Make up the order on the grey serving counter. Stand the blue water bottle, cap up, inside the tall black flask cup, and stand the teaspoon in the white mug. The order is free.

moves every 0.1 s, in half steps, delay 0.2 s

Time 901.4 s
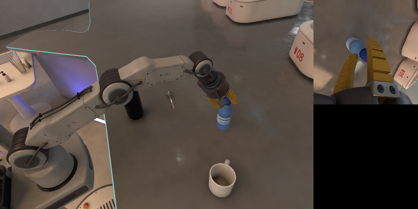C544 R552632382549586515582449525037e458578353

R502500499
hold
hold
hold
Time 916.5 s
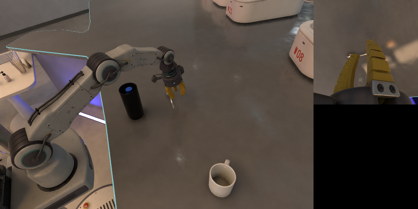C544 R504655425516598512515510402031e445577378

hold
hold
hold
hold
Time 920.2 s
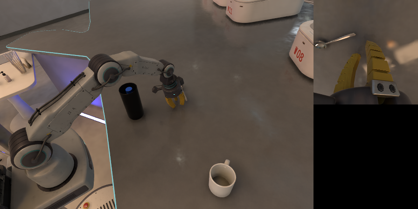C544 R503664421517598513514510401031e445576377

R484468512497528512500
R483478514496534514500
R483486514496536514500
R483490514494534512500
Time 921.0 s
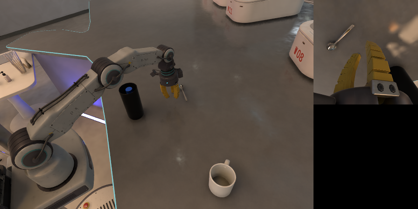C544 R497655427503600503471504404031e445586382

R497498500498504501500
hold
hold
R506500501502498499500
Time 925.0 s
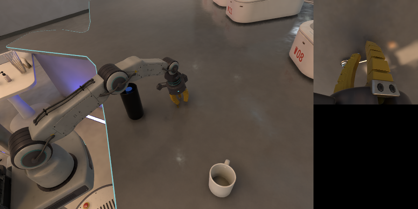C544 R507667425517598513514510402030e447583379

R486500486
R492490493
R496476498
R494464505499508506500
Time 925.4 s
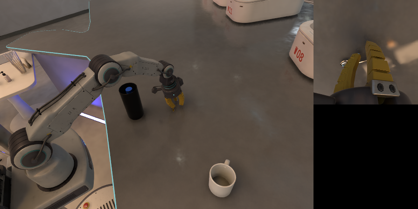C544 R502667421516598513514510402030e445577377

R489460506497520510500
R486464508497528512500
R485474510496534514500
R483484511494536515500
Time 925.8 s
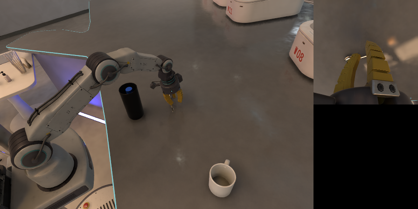C544 R500660422513599510504510401031e444575378

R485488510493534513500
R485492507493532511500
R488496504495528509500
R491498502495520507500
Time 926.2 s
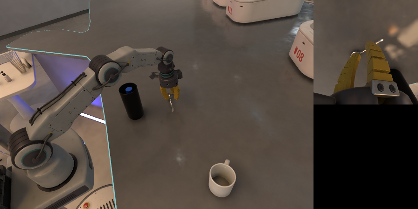C544 R497656425504600503477504403031e445582381

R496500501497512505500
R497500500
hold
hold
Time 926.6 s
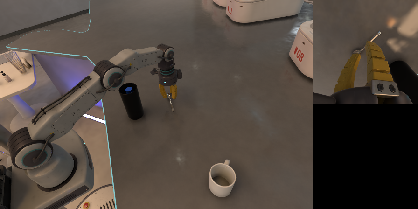C544 R495656426500600500464500407031e445587383

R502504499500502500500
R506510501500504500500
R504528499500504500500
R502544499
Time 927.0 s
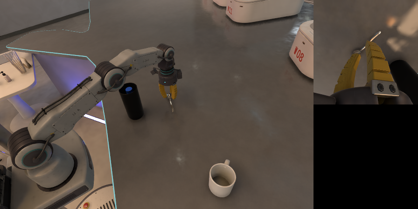C544 R495657426500600500463500407031e446589383

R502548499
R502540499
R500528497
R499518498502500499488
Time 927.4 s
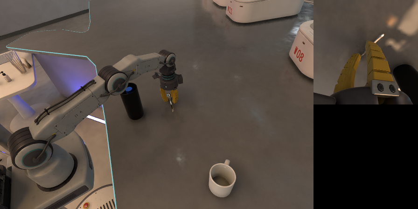C544 R496666426500600500462499408031e446594384

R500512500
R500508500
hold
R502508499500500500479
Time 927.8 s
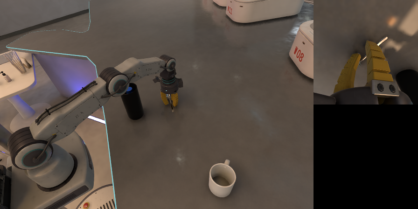C544 R496669426500600500461500408030e446595384

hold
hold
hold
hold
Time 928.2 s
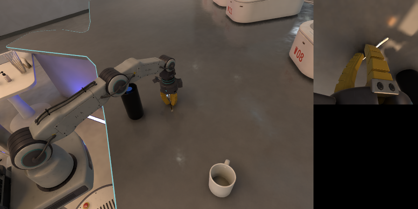C544 R495670427500600500462500408011e446595384

R502504496500500500496
R502504496500500500504
hold
hold
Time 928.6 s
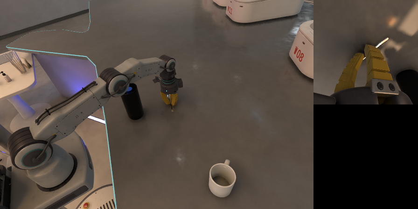C544 R495670427500600500462500408011e446595384

hold
hold
hold
hold
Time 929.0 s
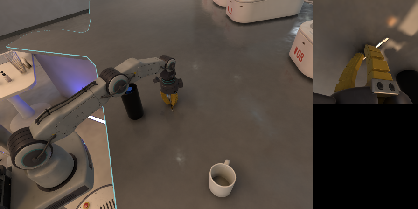C544 R496670427500600500462500408011e446595384

R502494499
R502482496
R507464492500502500500
R513450482502502499500
R530444463503500498500
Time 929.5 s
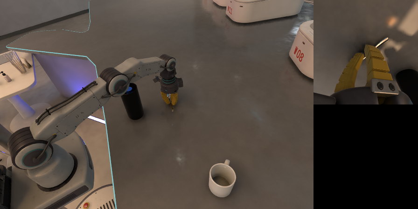C544 R496667426500600500461500408011e447593383

R544444447505494493500
R556448432508484488500
R558452423509478483500
R559456417508474478500
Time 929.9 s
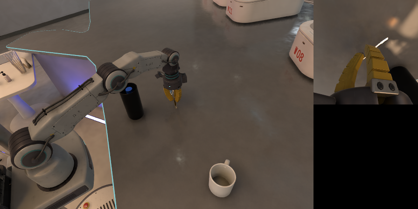C544 R504655418504600503464504407011e449581375

R558458413504472476500
R556462409503472475500
R553464409500474474500
R547466409497474474500
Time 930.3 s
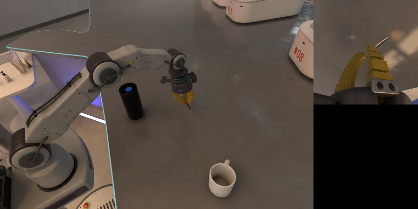C544 R517646400519598510485513402011e448566362

R544468408494474474500
R542472408492476473500
R539474408489478473500
R533474407487478474500
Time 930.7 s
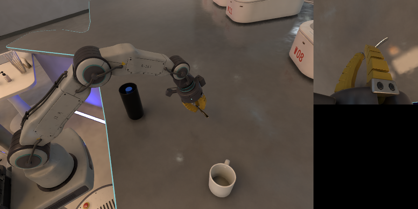C544 R527639380536592513508511401011e447557350

R529476408484478474500
R526478410482480474500
R523478410480480475500
R519480411478482476500
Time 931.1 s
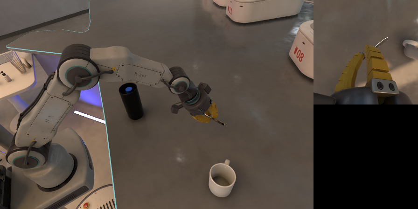C544 R534634361552585511525497403011e444551341

R515482413477484477500
R514482415475484479500
R511484414473486478500
R508486417473486478500
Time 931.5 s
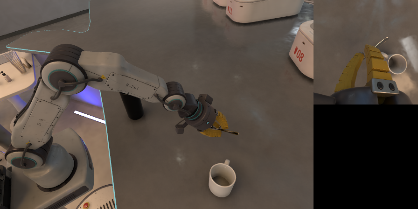C544 R538629343565576506536476410011e442548333

R506488421471488480500
R503490423471488482500
R501492428469488484500
R500496439470490485500
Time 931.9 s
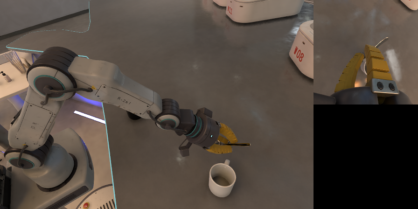C544 R539627325576565498539451422011e440546327

R500500452477492487500
R498504466484496492500
R498508476492500496500
hold
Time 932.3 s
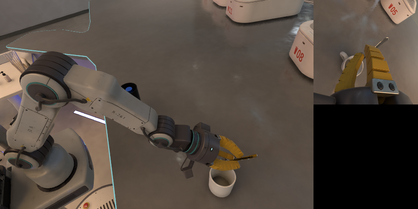C544 R539626314583556492539433436011e441547323

R500502497
hold
hold
hold
hold
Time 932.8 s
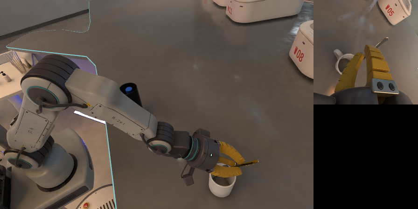C544 R539627311583555491538432438011e441547322

R500500503
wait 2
R501500502
hold
R500500500
R500500497500500497500
R502502493501502494500
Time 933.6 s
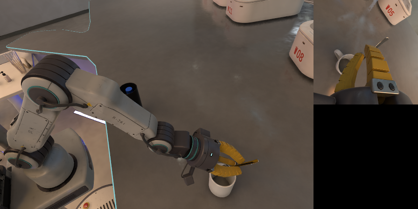C544 R539627312583555491538432438011e441547323

R503518490499502493500
R501536492499502493500
R501550494
R500552497
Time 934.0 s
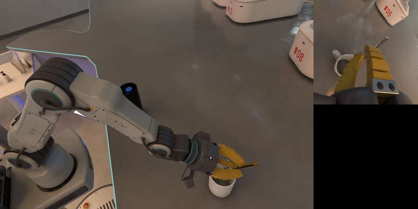C544 R540632310586550490533430437011e444550322

R500546500
R500538500
R500526500
R500514500
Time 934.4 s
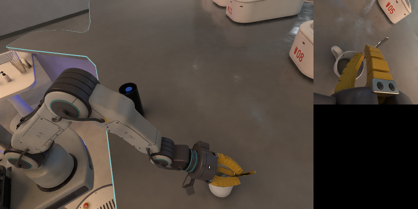C544 R540641310586550489533430437011e449556321

R498506501
hold
R500500500
hold
